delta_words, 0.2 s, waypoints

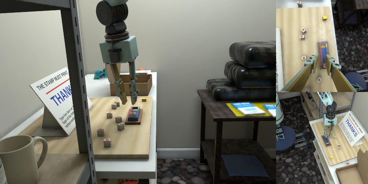R -53 292 927, 11 99 13, 94 -6 -32, 30. Base. Camera 400, -1 28 96, 100 5 0

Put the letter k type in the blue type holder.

R left 15 up 6 away 36 tipaway 5 cw 7 tipright 3 B500500500
